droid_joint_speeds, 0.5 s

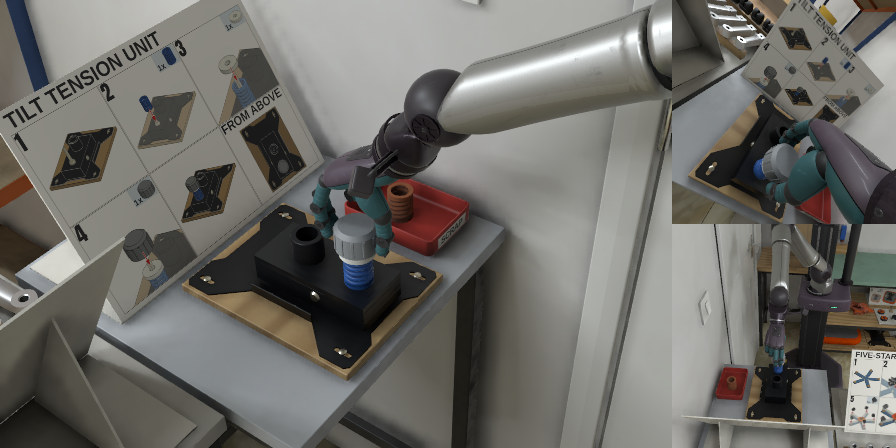R joints 55 42 50 96 -42 23 6, 604 -142 128, -1 -2 -100, 100 7 -2, 60, tips 15 9 124, 24 84 126, 6 85 125, -10 40 66, -21 39 59. Torso joints 641. Camera 52 450 819, 54 -55 -64, -74 -67 -6

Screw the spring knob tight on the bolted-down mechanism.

[-0.03, 0.87, 0.74, -0.87, 0.17, 1.49, -2.19, 0.37, 0.000, 0.000, 0.000, 0.000, 0.000, 0.000, 0.000, 0.000, 0.000, 0.000, 0.000, 0.000, 0.000, 0.000, 0.000, 0.000]
